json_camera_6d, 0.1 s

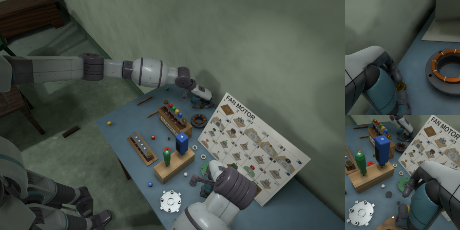R 116 257 810, -27 67 69, 32 -61 72, 8, tips 24 38 133, 26 78 136, 9 54 92. L 172 -43 1300, 2 62 79, -100 3 0, 12, tips 24 -35 134, 26 -81 136, 8 -55 93. Base. Camera 999, -2 -62 -79
{"right": {"position": [0.116, 0.257, 0.810], "rotation": [-0.908, -0.416, 0.044, 0.315, -0.613, 0.725], "gripper": 0.008, "thumb": [0.024, 0.038, 0.133], "index": [0.026, 0.078, 0.136], "middle": [0.009, 0.054, 0.092]}, "left": {"position": [0.172, -0.043, 1.300], "rotation": [0.026, 0.786, -0.617, -1.000, 0.031, -0.002], "gripper": 0.012, "thumb": [0.024, -0.035, 0.134], "index": [0.026, -0.081, 0.136], "middle": [0.008, -0.055, 0.093]}, "base": [0.000, 0.000, 0.000]}

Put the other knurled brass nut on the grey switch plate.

{"right": {"position": [0.116, 0.257, 0.810], "rotation": [-0.908, -0.416, 0.044, 0.315, -0.613, 0.725], "gripper": 0.008, "thumb": [0.024, 0.038, 0.133], "index": [0.027, 0.078, 0.136], "middle": [0.009, 0.054, 0.092]}, "left": {"position": [0.172, -0.043, 1.300], "rotation": [0.025, 0.786, -0.617, -1.000, 0.030, -0.003], "gripper": 0.007, "thumb": [0.024, -0.038, 0.134], "index": [0.027, -0.075, 0.136], "middle": [0.008, -0.055, 0.092]}, "base": [0.000, 0.000, 0.000]}
